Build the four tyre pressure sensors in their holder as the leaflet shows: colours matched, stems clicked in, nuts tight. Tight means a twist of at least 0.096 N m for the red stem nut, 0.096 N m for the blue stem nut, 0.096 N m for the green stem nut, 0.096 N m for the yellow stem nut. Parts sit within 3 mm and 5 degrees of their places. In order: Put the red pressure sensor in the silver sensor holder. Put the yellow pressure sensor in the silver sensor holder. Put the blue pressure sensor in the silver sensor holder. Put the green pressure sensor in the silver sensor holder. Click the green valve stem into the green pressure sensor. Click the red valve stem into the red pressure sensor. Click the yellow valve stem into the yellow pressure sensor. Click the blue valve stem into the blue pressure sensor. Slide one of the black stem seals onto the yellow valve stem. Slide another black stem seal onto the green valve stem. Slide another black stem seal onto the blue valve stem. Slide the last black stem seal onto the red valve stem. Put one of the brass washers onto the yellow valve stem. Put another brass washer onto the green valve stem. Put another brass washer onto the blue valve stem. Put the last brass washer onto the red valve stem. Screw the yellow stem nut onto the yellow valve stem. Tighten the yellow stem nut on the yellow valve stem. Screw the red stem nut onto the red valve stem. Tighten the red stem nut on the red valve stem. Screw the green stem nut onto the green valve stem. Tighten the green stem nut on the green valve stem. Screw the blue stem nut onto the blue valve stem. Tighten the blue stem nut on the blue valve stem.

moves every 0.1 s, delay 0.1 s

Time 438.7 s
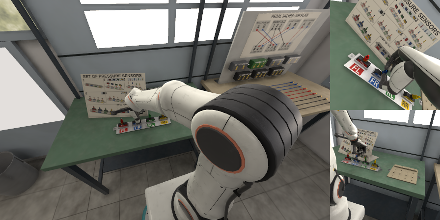C544 R456639380501600499458501591007t524546655i525587656m509562601r486557592l470555583e528527278

R501499501500485501500m500500503l500500501
R500498501500485501500m499500503
R500499501500485501500
R500499500500485501500
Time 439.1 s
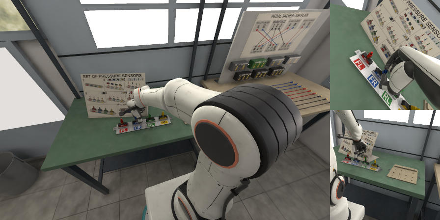C544 R456639380501600500438501578007t524546655i525587656m509561605r486557594l470555584e527527279

R501499500500485501500
R501499500500484501500
R500499500499481501500
R500499500499477501500
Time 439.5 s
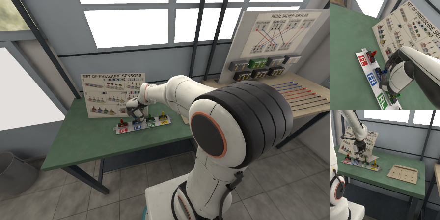C544 R456639380501600500420500560007t524546655i525587656m509561605r486557594l470555584e526527283

R500499501500475501500
R500500501500474501500
R499500500499468500500
R499500499498461500500
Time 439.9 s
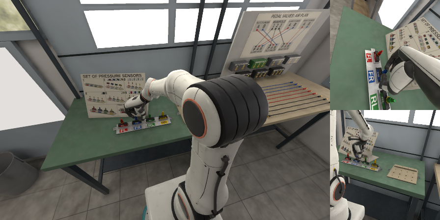C544 R456638380500600501403500525007t524546655i525587656m509561605r486557594l470555584e523529293

R500500499498456500500
R500501499499451500500
R500501499499454499500
R500501498498463499500
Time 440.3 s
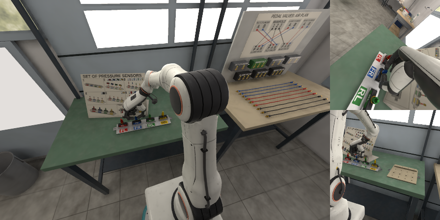C544 R455638380499600502409500458007t524546655i525587656m509561605r486557594l470555584e517536310

R500500498497476499500i500500501
R501500499498489499500
hold
hold
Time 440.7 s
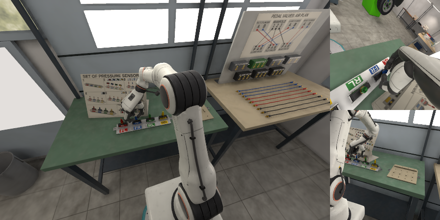C544 R455639380499600501427500432007t524546655i525588657m508561605r486557594l470555584e513540316

R501499499499501499500
hold
hold
Ri500499499
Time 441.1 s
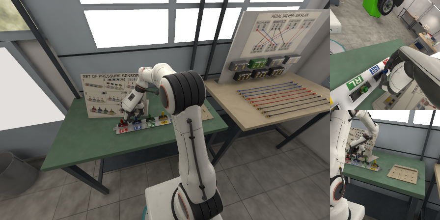C544 R455639379500600500426500433007t524546655i525587657m508561605r486557594l470555584e513540316

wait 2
R500498499500495500500
R500496499500492500500t500503500i500497500
R501497499500494500500t500505500i500495500
R501499499
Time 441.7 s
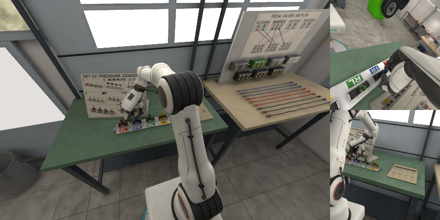C544 R455638379500600500431500427004t524549655i525585657m508561605r486557594l470555584e512541317

Rt500504500i500495500
Rt500498500i500495500
Rt501500499i501497499
Rt501505497i501494496m500501497r500501497l501501497
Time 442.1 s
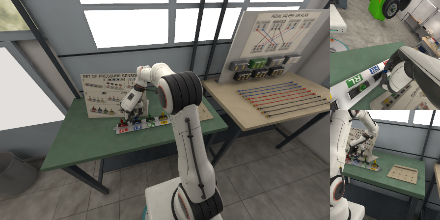C544 R455638379500600500432500427001t524549655i526582657m508561605r486557594l470555584e512541318

Rt502511495i502492494m501500495r500500496l501501496
R501499499500501500500t501511495i501491495r500500496
R501500500500508500500t501511496i502491496m500500495r500500496l501501496
R501501500500517500500m500500496r500500496
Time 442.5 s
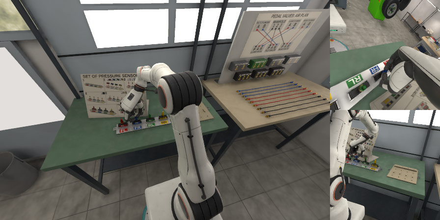C544 R455638379500600499428500430000t524551654i526581656m509562600r486557589l470556580e513540317

R502500500501533500500m500500496r500501496l501501497
R503500500501547500500m500500496r500501496l500501497
R503499500501551501500
R503499500501549501500m500500496r500501496l500501497
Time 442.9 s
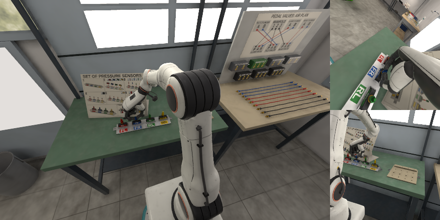C544 R455638380501600498401501485000t524552654i527581656m509562594r486558584l470558576e520533303

R503499500502542501500i501490495m500500496r500501496l500501497
R502499499503534501500
R502499499502530501500m500502498r499502498l500501498
R502499499502529500500
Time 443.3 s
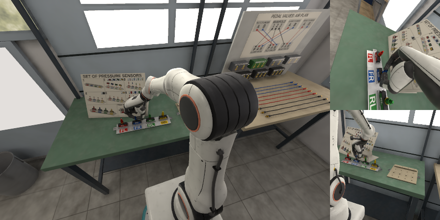C544 R456638380500600498408500540000t524552654i526581656m509562590r486559580l469559573e524528288

R502500499502524499500
R501499498502518500500m500501499r500502499
R501499499501515500500
R501500499501515500500
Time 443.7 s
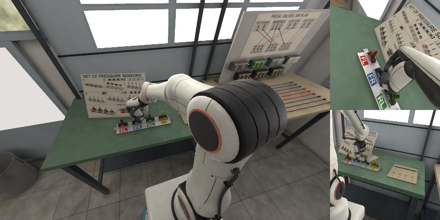C544 R456638380500600499425500566000t524552654i526581656m509564589r486561579l469560572e527527281

R501500499501515499500
R501499499500515499500
R501499499500516500500
R500500499500516500500
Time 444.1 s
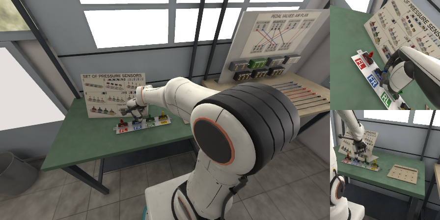C544 R456638380500600499443501582000t524552654i526581656m509564589r486561579l469560572e528527278

R500500499501515500500
R501500499500515499500
R501500499500515499500
R501500499500515499500
